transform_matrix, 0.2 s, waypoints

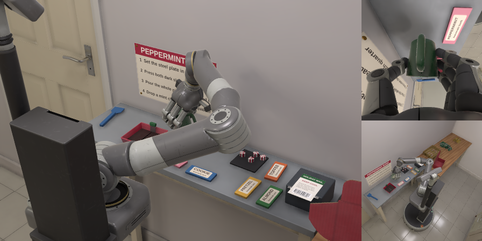R 529 38 123, 11 36 -93, -98 20 -4, 66, tips 0 -44 176, 30 40 178, 0 46 178, -30 41 178. Camera -762 -854 1049, 71 49 -51, 55 -84 -5
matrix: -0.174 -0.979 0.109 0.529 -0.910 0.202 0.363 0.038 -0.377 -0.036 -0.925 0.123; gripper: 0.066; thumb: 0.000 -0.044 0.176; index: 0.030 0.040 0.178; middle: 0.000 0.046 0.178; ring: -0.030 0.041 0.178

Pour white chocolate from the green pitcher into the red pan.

matrix: -0.052 -0.997 0.064 0.525 -0.949 0.070 0.307 0.060 -0.310 -0.045 -0.950 0.125; gripper: 0.051; thumb: 0.000 -0.019 0.170; index: 0.030 0.029 0.176; middle: 0.000 0.028 0.175; ring: -0.030 0.028 0.176
